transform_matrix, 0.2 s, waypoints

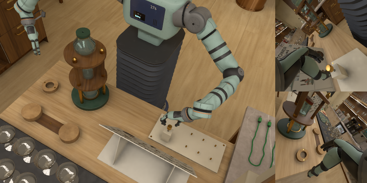R 433 -429 236, 0 1 -100, 67 74 1, 77, tips 12 -6 104, 17 84 106, 3 84 105. L 406 346 160, 0 0 -100, -31 95 0, 40, tips 13 -13 104, 18 -65 105, 4 -66 105. Base. Camera 1005 438 1115, -56 -26 -79, -51 85 8
right matrix: -0.739 0.674 -0.001 0.433 0.674 0.739 0.009 -0.429 0.007 0.006 -1.000 0.236; gripper: 0.077; thumb: 0.012 -0.006 0.104; index: 0.017 0.084 0.106; middle: 0.003 0.084 0.105
left matrix: -0.951 -0.310 0.002 0.406 -0.310 0.951 -0.001 0.346 -0.002 -0.001 -1.000 0.160; gripper: 0.040; thumb: 0.013 -0.013 0.104; index: 0.018 -0.065 0.105; middle: 0.004 -0.066 0.105
base: 0.000 0.000 0.000

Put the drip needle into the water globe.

right matrix: -0.738 0.675 0.001 0.433 0.675 0.738 0.003 -0.430 0.001 0.002 -1.000 0.232; middle: 0.003 0.085 0.105
left matrix: -0.951 -0.310 0.002 0.406 -0.310 0.951 -0.002 0.346 -0.001 -0.002 -1.000 0.160
